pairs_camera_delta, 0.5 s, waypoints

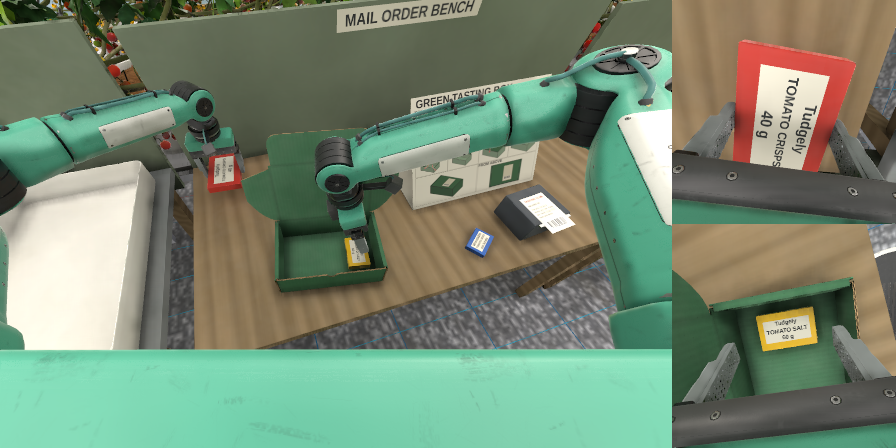R 54 12 621, 26 53 81, 11 82 -57, 91. L -317 -153 772, 0 57 82, -98 17 -12, 87. Base. Head 0 55. Camera 639, 0 -57 -82

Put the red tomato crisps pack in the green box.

R: position x=+0 y=+0 z=+0 rotation rx=+0.0 ry=+0.0 rz=+0.1 | L: position x=+1 y=+1 z=-1 rotation rx=+0.2 ry=+0.1 rz=+0.5 grip=-2 | base forward=+0 left=+0 turn_left=+0.0 | head pan=+0.7 tilt=-0.3
